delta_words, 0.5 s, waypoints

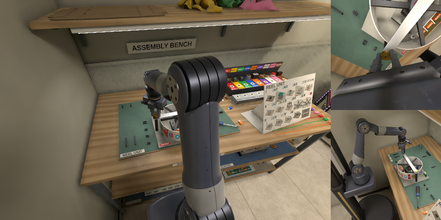R -52 528 507, 0 100 1, 91 0 -43, 26. Base. Camera 688, 0 70 72, 100 0 0

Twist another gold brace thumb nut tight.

R left 1 up 1 near 1 cw 55 close 6 B501500500
